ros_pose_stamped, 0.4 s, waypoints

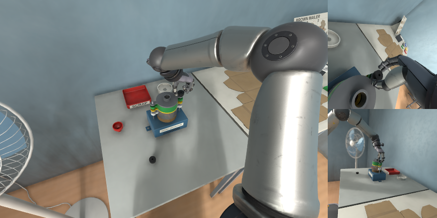R 526 -273 173, 0 0 -100, 12 -99 0, 33, tips 13 17 104, 20 62 105, 6 62 105, -8 33 56. Base. Head -22 48. Camera 124 -31 581, 62 -26 -74, -38 -92 0
pose: {position: {x: 0.5258, y: -0.2726, z: 0.1728}, orientation: {x: -0.998, y: -0.062, z: -0.001, w: 0.001}}
gripper: {position: 0.0331}
thumb: {thumb_x: 0.0127, thumb_y: 0.0168, thumb_z: 0.1045}
index: {index_x: 0.0199, index_y: 0.0624, index_z: 0.1052}
middle: {middle_x: 0.0058, middle_y: 0.0624, middle_z: 0.1052}
ring: {ring_x: -0.0082, ring_y: 0.0335, ring_z: 0.0558}
base: {forward: 0.0000, left: 0.0000, turn_left: 0.000}
head: {pan: -0.390, tilt: 0.832}

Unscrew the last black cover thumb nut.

pose: {position: {x: 0.5262, y: -0.2697, z: 0.1724}, orientation: {x: -0.943, y: 0.333, z: -0.002, w: 0.000}}
gripper: {position: 0.0332}
thumb: {thumb_x: 0.0128, thumb_y: 0.0166, thumb_z: 0.1045}
index: {index_x: 0.0201, index_y: 0.0626, index_z: 0.1054}
middle: {middle_x: 0.0058, middle_y: 0.0620, middle_z: 0.1052}
ring: {ring_x: -0.0082, ring_y: 0.0335, ring_z: 0.0550}
base: {forward: -0.0001, left: 0.0000, turn_left: 0.000}
head: {pan: -0.388, tilt: 0.832}
